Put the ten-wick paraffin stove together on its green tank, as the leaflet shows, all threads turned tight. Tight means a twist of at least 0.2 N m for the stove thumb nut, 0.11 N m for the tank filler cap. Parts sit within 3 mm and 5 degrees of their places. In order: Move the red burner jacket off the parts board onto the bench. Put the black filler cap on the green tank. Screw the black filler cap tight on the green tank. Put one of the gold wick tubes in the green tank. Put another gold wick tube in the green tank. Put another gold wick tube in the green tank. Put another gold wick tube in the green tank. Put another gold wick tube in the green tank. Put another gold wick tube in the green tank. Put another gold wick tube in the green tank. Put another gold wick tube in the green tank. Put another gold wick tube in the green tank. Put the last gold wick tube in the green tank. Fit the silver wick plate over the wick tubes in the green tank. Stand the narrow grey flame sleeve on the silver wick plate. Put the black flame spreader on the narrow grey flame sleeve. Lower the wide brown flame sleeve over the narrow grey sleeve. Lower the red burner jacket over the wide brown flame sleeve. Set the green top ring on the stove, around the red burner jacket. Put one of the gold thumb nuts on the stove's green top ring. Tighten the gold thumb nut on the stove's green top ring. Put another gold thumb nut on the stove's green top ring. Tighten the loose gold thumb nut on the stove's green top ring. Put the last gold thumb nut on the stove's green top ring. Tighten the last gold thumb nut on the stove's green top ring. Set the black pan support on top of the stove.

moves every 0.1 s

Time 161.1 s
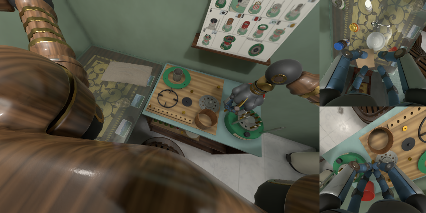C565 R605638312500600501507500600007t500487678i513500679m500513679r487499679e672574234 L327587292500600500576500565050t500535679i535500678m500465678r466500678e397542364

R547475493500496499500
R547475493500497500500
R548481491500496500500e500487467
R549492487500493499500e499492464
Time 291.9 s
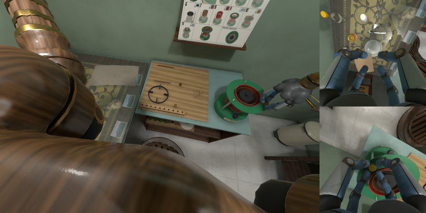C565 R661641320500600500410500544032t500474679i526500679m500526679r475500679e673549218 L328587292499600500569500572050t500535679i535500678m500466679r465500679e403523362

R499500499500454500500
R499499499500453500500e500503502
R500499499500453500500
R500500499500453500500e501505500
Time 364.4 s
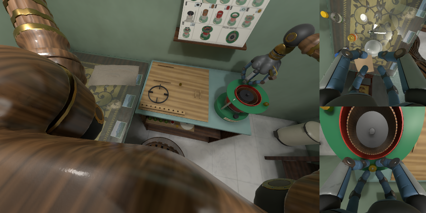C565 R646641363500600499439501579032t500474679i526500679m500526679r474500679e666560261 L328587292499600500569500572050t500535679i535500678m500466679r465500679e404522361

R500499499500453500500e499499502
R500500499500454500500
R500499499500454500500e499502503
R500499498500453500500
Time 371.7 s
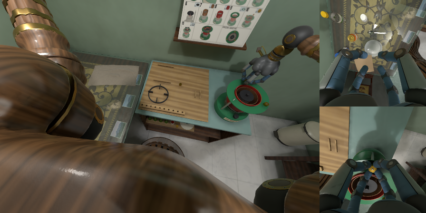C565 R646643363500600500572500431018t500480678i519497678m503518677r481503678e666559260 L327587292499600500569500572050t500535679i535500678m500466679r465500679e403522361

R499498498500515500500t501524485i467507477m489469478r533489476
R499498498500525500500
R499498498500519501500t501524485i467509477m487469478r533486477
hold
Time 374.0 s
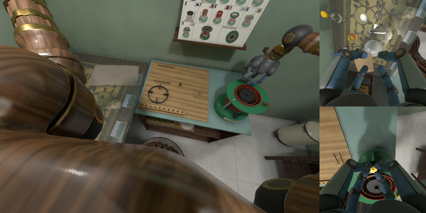C565 R646642363500600500542500409018t500483676i518503678m498521679r490487672e664550263 L327586292499600500569501572050t500535679i535500678m500466679r465500679e403522361

R498500495500505500500i467497476m502465476e481437515
R500499495501504500500e485459511
Re493484505
R500500496500501501500i467499477
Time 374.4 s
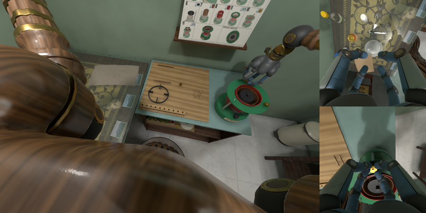C565 R647642363500600501538500407018t500483677i518501678m499521679r490486673e660531266 L327587292499600500569500572050t500535679i535500678m500466679r465500679e403522361

hold
hold
R499500496
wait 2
Rt500518488i472500481m500470481r521511486
Rt500508496i488500493m500487493r509504495
Rt500499500i501500500m500501500r499500500
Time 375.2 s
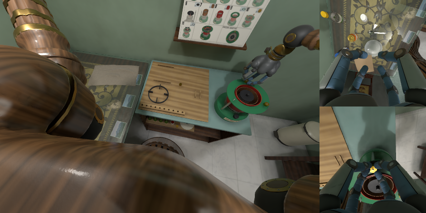C565 R647642363500600501537501407019t500482677i518501678m499521679r490486673e659531266 L327587292499600500569500572050t500535679i535500678m500466679r465500679e403522361

Rt500499500
Rt500499499i501500499m500502500r498501500
Rt500500499r498501500
hold
hold
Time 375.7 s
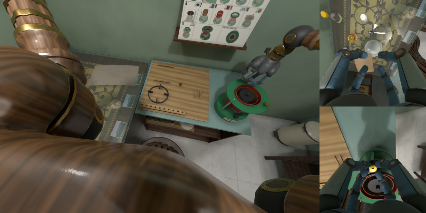C565 R647642363500600500537500407025t500478678i522500678m499523679r486485673e660531266 L327587292499600500569500572050t500535679i535500678m500466679r465500679e403522361

R500499498i499501499
R499492498500498500500
R497482499500495500500i498502499
R492482502500490500500
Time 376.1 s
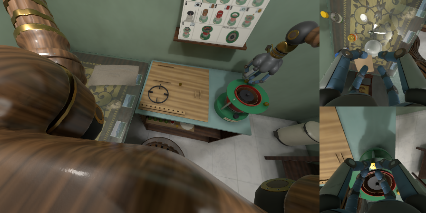C565 R645637363500600500542500409025t500479678i521502678m499523679r486486673e659529266 L327587292499600500569500572050t500535679i535500678m500466679r465500679e403522361

R488490504500484500500t500499500i501500500r496504502
R485496506500481500500i503498501r494507504e496502510
R485496506500481500500t500498501m501500500r493506504
R485496505500481500500r494509503
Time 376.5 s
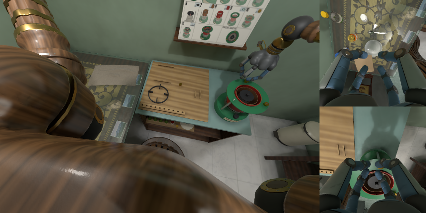C565 R639635366500600500566500425026t500477678i523500678m500523679r480492677e658529268 L328587292499600500569500572050t500535679i535500678m500466679r465500679e404522361

R484498505500481500500r496508502
R481501506500481500500
R479504507500481500500e494507515
R478507507500481500500e494509516
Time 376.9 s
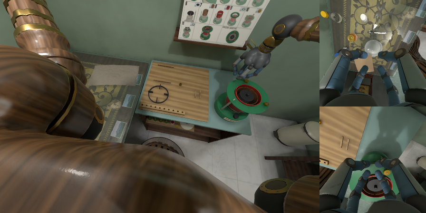C565 R630636369500600500585500447027t500477679i523500678m500523679r477500679e657531273 L328587292499600500569500572050t500535679i535500678m500466679r465500679e403522361

R475509508500481500500e493509517
R473513508500481500500
R471516509500481500500
R469519509500482501500
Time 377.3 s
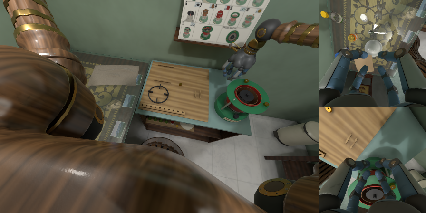C565 R618643374500600499597500474027t500477679i523500678m500523679r477500679e654536280 L328587292499600500569500572050t500535679i535500678m500466679r465500679e404522361

R467522510501482501500e488517524
R467523510501481500500
R468522510501481500500
R471521508500481500500
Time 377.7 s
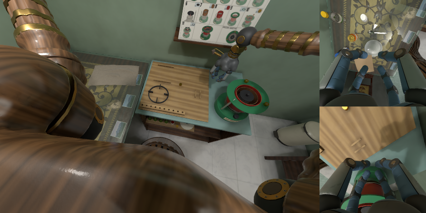C565 R603653378500600499600500503027t500477679i523500678m500523679r477500679e649544290 L328587292499600500569500572050t500535679i535500678m500466679r465500679e404522361

R474519507500481500500e486516520
R476516507501481500500e487513517
R478514506501481500500e489514514
R481512504500481501500e489514514
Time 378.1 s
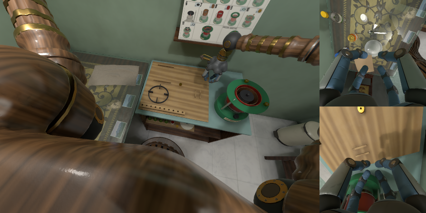C565 R594660381500600500596500529027t500477679i523500678m500523679r477500679e643550298 L328587292499600500569500572050t500535679i535500678m500466679r465500679e404522361

R484510503500481501500e490512512
R487508503501481500500e492510509
R489507502501481500500e492509509
R491505502501481500500e493506507
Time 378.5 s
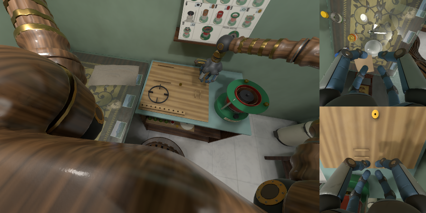C565 R587664383500600500581500558027t500476679i523500678m500523679r477500679e640554302 L328587292499600500569500572050t500535679i535500678m500466679r465500679e404522361

R491505501500481500500
R491505501500481500500
R492504501500481500500
R492505500500481500500
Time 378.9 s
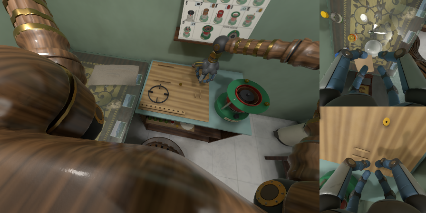C565 R583666384500600499560500580027t500477679i523500678m500523679r477500679e638556304 L328586292499600500569500572050t500535679i535500678m500466679r465500679e404522361

R491505501500482500500e493505506
R491505501501482500500e492506508
R492505501501481500500e493507507
R492505501500481501500e494507505
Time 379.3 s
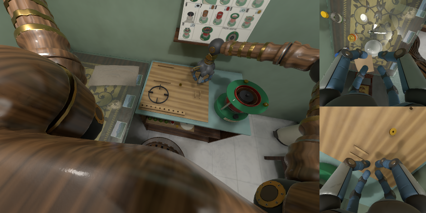C565 R580670385500600500539500592027t500477679i523500678m500523679r477500679e635560306 L328588292499600500569500572050t500535679i535500678m500466679r465500679e404523361

R491506501500481501500e493508506
R491504502500481500500e492507507
R491504501500481500500e492505507
R492505500500481500500
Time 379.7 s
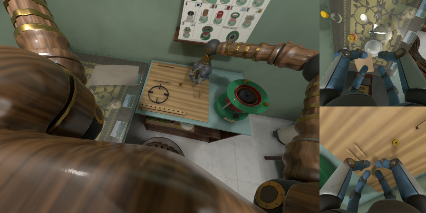C565 R575672386500600499506501600027t500477679i523500678m500523679r477500679e633561308 L328587292499600500569500572050t500535679i535500678m500466679r465500679e404522361

R492505501501481500500
R491505501501481500500
R491505501500481500500
R492505501500482500500e490506508
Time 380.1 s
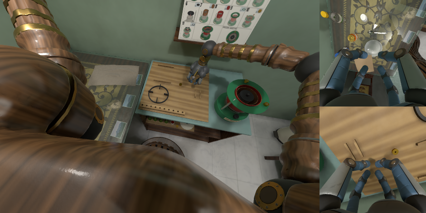C565 R571674388500600499477501597027t500477679i523500678m500523679r477500679e630564310 L328587292499600500569500572050t500535679i535500678m500466679r465500679e404522361

R492505501500482500500e490504507
R491505501500481500500e491505506
R491504501501481500500e491507507
R492506500501481500500e492509506
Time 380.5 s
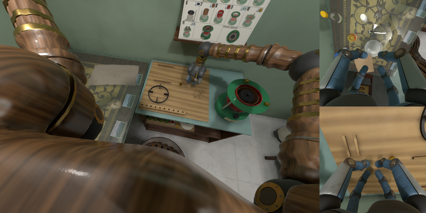C565 R567676388500600500450500586027t500477679i523500678m500523679r477500679e627564313 L328586292499600500569500572050t500535679i535500678m500466679r465500679e404521361

R492503502500481500500e491506506
R491504502500481500500e490505506
R491507500500481500500e490507506
R492504501501481500500e492506505
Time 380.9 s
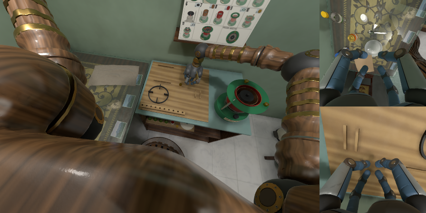C565 R564680390500600499427501568027t500476679i523500678m500523679r477500679e624568315 L328587292499600500569500572050t500535679i535500678m500466679r465500679e404522361

R492506501500481500500e491507505
R491505501500481500500e490507506
R491504501500482500500e491507505
R491505501500482500500e490507505
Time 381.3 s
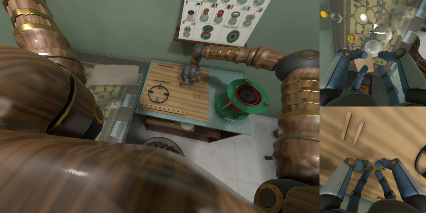C565 R560681390501600499412501547027t500476679i523500678m500523679r477500679e621569316 L328586292499600500569500572050t500535679i535500678m500466679r465500679e404522361

R491504502501481500500e490505505
R491505501501481500500e490505505
R491505500500482500500e490506505
R494502500500488500500
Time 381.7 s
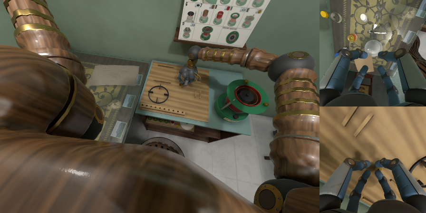C565 R556685392501600500402501518027t500477679i523500678m500523679r477500679e617572318 L328587292499600500569500572050t500535679i535500678m500466679r465500679e404523361

R498500500500495501500
hold
hold
R495501500501492500500
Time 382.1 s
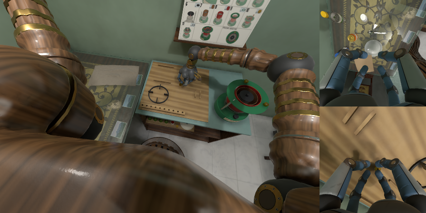C565 R555685392500600500401500514027t500476679i523500678m500523679r477500679e617573318 L328587292499600500569500572050t500535679i535500678m500466679r465500679e404522361

R490502501501484500500
R488502502500481500500
R489502502500482500500e487503507
R491505501500486500500
